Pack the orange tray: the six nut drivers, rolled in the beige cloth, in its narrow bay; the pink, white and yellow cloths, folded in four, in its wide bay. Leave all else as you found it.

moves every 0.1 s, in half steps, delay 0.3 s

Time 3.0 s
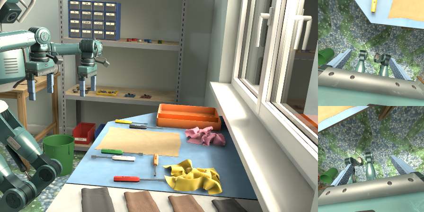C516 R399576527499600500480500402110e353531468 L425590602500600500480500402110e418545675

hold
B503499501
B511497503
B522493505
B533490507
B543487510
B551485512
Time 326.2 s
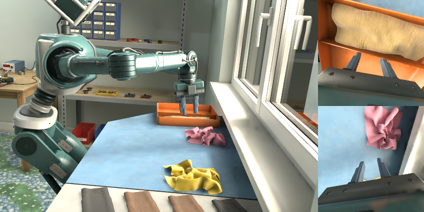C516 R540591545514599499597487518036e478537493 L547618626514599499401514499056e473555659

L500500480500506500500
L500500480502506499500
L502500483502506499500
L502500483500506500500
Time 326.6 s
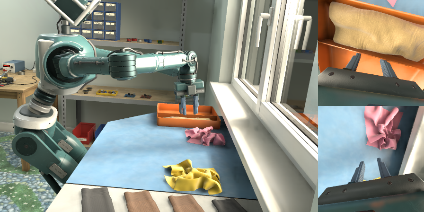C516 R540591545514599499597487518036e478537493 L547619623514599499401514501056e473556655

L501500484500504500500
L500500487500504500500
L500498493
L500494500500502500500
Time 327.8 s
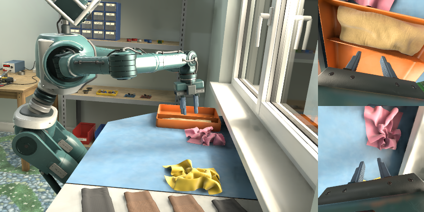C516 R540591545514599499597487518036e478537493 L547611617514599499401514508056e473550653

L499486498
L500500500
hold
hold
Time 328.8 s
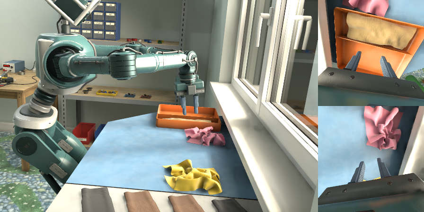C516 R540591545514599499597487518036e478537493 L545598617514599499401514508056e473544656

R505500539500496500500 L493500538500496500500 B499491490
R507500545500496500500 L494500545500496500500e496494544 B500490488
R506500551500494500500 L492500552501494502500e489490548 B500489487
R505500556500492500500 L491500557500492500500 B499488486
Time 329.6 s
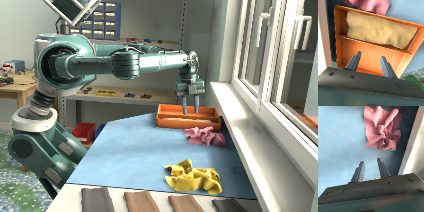C516 R540591546514599499597487519036e481536492 L545599618514599499401514507056e476543661

R506500571500492500500 L487500572500492500500 B498484482
R506500571500492500500 L487500572501492502500e478494554 B499484481
R508500570500492500500 L489500571501492502500 B499484481
R508500570500492500500 L489500571500494500500 B499484482
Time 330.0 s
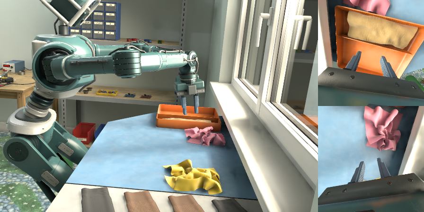C516 R540591546514599499597487519036e482535491 L545598618514599499401514507056e477543663

R505500566500494500500 L487500568500494500500 B499485482
R505500566500494500500 L488500567500492500500 B499485483
R507500562500492500500e513498550 L490502563500492500500 B499486484
R506500558502492499500e513492550 L490500560500494500500 B499487485
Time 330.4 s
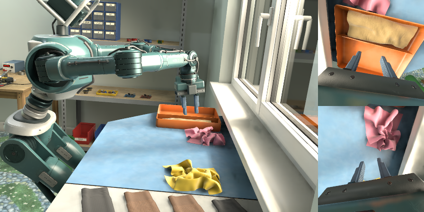C516 R540591546514599499597487519036e482535491 L545598619514599499401514507056e477543664

R506498554502494499500e510498543 L491500554500494500500 B499488486
R505498549500496500500e510504543 L492500549500494500500 B499489487
R504500542500496500500e509504538 L493500543 B499490488
R503500538500496500500e505500534 L493500538501496502500 B499491490
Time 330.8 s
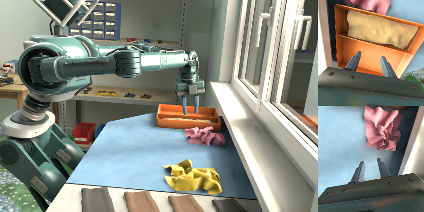C516 R540591546514599499597487520036e481534492 L545598619514599499401514507056e477543663

R503502530500496500500 L496500531 B500493492
R503500523 L495500524500498500500 B500495494
R502500516 L498500517500498500500 B500496496
R500500510 L497500510 B500498498
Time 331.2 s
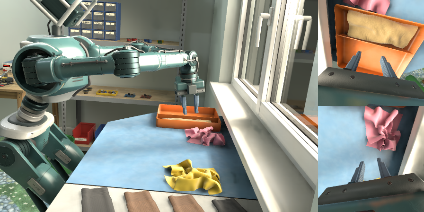C516 R540591546513599499597487519036e480535493 L545598619514599499401514507056e476543662

L500500503
hold
hold
hold
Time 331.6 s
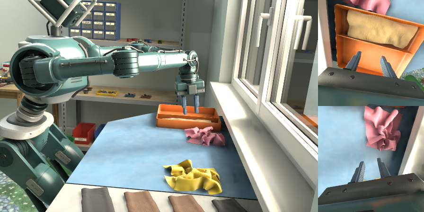C516 R540591546514599499597487519036e480535493 L545598619514599499401514507056e476543661

R502506499501506502500 L500500470501504504495
R500514497502512503500 L498502441500508507490
R500520497502516503500 L498504428500510507500
R502522496502520503500 L498504434500510507496
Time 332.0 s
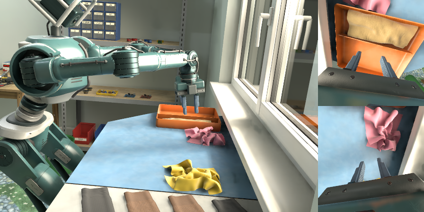C516 R540591546514599499597487519036e480535493 L545598619514599499401514507056e476543662

R502522496502522506500 L498504438500508507500
R502524496502522506500 L500506440500506507497
R500524497502522506500 L500514444
R500524497504522505500 L501522452501500504500e516502455
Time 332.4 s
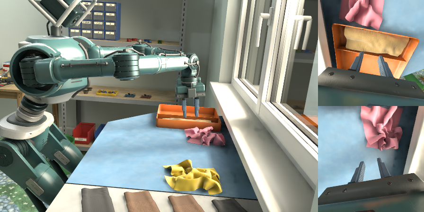C516 R541595546511599499599489507036e480538494 L544599605508600499401508514042e482544652

R502522496502520503500e502512503 L500532454501500504500
R501522494501520504500e502506506 L502536456501500504496
R500518497501518504500 L501542459501500504500
R500518497501514504500 L502546466501500504500
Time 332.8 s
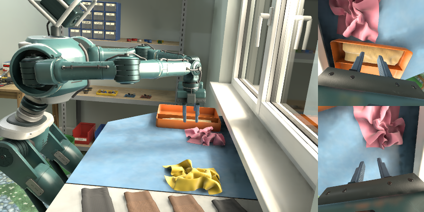C516 R541600545507600500599493490036e481541495 L544602593503600500401503516039e486545641

R502508499501508502500 L503526478498500501500
R500502500 L501508492
L500500500
hold
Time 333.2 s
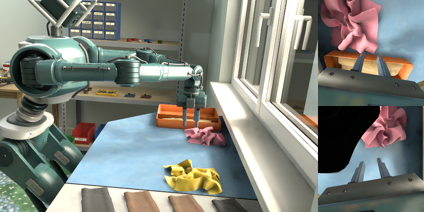C516 R541604544503600500597497476036e481543496 L545611584500600501401500516035e488549632

L500502500
L502514499500502500500
L505526496
L505530496500504500500
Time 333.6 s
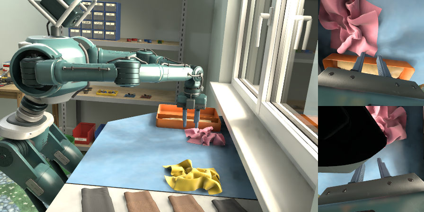C516 R541605544504600500597497475036e481543496 L545612583500600500401500516035e488550631

L503528498
L504526499500502500500
L503524500
L502518499
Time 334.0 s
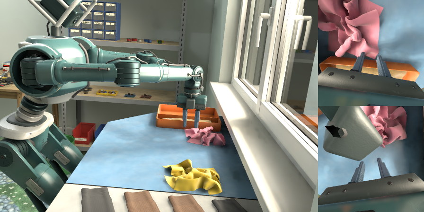C516 R541605544504600500597497476036e481543496 L545617582500600500402500518035e488552630

L500514500
L499514498
L500512500
hold
